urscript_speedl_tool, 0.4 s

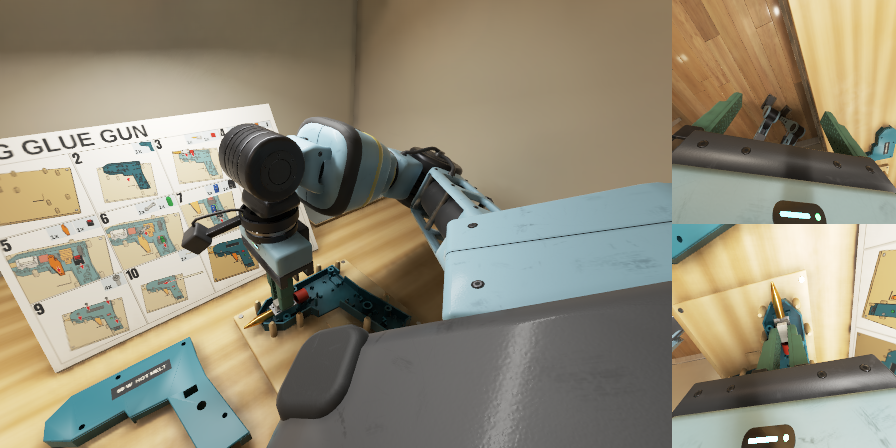R -80 318 287, 0 100 0, -62 0 78, 12. L -357 203 -229, 0 100 0, -8 0 100, 110. Base. Head -70 34. Camera 369, 0 55 83, 100 0 0

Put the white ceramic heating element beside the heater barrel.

speedl(in_tool([0.001, 0.003, 0.003, 0.00, 0.00, 0.00]), a=5) # right
rq_move(236) # right
speedl(in_tool([0.000, 0.000, 0.000, 0.00, 0.00, 0.00]), a=5) # left
rq_move(0) # left
set_base([0.000, 0.000, 0.000])
set_head([0.00, 0.00])
